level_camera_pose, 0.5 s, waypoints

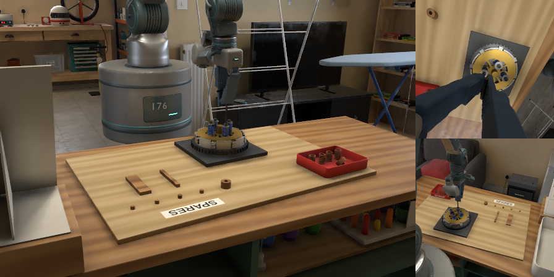R 49 265 1111, 3 100 2, -46 0 89, 4. Base. Camera 431, 0 32 95, 100 -1 0
R512566528503600502454500589004 B500500500

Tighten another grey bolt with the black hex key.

R513566527501600503404500528000
